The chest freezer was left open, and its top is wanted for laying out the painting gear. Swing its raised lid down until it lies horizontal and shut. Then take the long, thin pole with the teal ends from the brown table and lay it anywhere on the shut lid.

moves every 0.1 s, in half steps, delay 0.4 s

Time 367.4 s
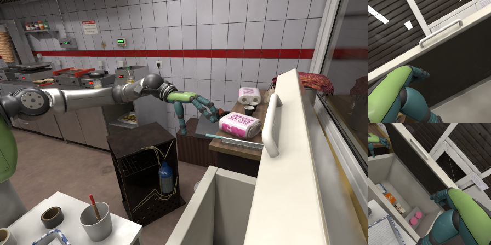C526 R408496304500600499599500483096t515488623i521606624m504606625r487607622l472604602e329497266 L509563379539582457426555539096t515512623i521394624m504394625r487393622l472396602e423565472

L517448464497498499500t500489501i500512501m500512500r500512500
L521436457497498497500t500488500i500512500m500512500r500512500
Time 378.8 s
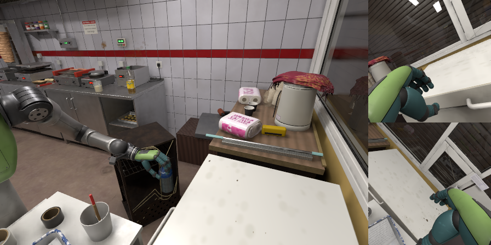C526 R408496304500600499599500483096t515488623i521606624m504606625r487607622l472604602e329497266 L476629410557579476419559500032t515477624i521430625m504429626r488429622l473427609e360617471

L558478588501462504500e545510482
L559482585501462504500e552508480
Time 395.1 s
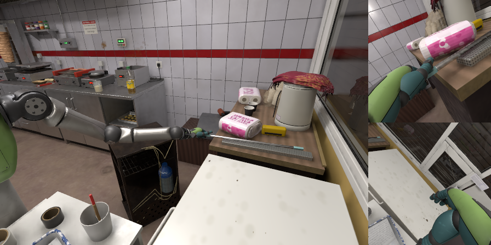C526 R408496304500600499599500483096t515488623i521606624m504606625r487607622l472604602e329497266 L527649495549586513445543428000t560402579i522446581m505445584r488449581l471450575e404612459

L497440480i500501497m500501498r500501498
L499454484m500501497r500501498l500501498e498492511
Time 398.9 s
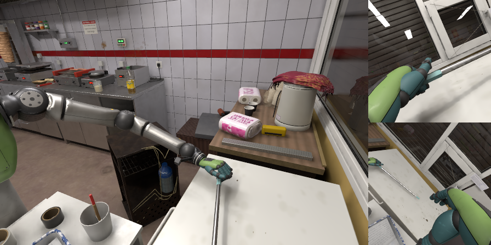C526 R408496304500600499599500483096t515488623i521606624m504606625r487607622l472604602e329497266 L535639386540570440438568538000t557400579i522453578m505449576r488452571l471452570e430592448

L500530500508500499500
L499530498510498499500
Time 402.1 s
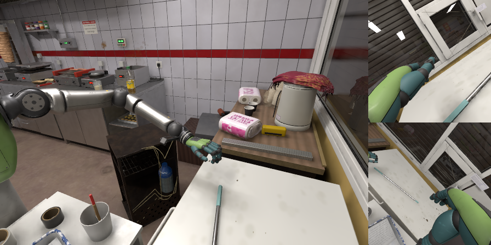C526 R408496304500600499599500483096t515488623i521606624m504606625r487607622l472604602e329497266 L520615399542577452440563549000t564405580i523419605m505416611r487421606l468431591e418564477

hold
L501500502
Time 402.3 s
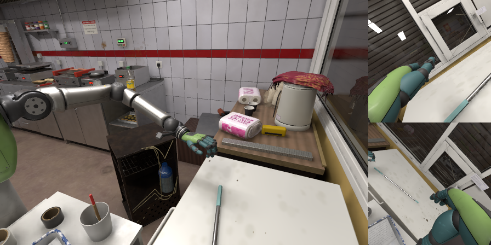C526 R408496304500600499599500483096t515488623i521606624m504606625r487607622l472604602e329497266 L516612402542577452440563549000t564405580i523419605m505416611r487421606l468431591e417558479

hold
hold
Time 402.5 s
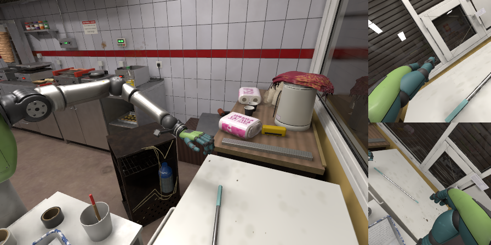C526 R408496304500600499599500483096t515488623i521606624m504606625r487607622l472604602e329497266 L515611403541577452440563549000t564405580i523419605m505416611r487421606l468431591e417554479

hold
hold
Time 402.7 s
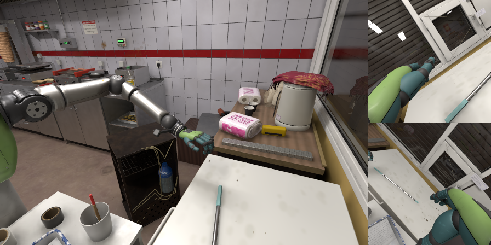C526 R408496304500600499599500483096t515488623i521606624m504606625r487607622l472604602e329497266 L515611403541577452440563549000t564405580i523419605m505416611r487421606l468431591e417554479

hold
hold
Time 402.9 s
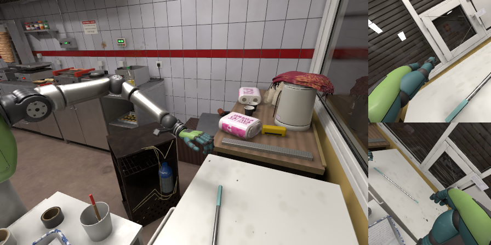C526 R408496304500600499599500483096t515488623i521606624m504606625r487607622l472604602e329497266 L515611403541577452439563549000t564405580i523419605m505416611r487421606l468431591e417554479

hold
hold
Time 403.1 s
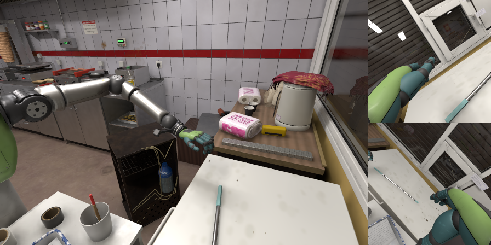C526 R408496304500600499599500483096t515488623i521606624m504606625r487607622l472604602e329497266 L515611403541577452439563549000t564405580i523419605m505416611r487421606l468431591e417554479

hold
hold
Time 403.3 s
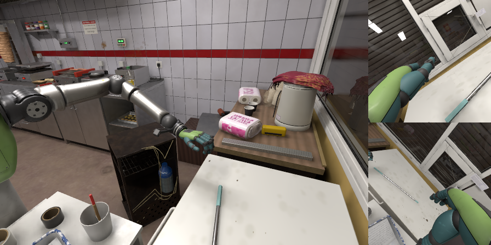C526 R408496304500600499599500483096t515488623i521606624m504606625r487607622l472604602e329497266 L515611403541577452439563549000t564405580i523419605m505416611r487421606l468431591e417554479

hold
hold
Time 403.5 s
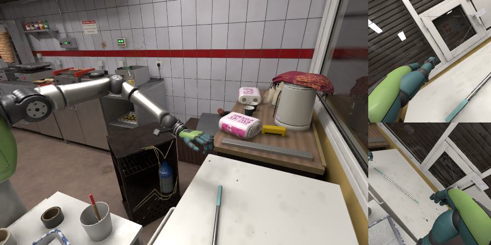C526 R408496304500600499599500483096t515488623i521606624m504606625r487607622l472604602e329497266 L515611403541577452439563549000t564405580i523419605m505416611r487421606l468431591e417554479

done
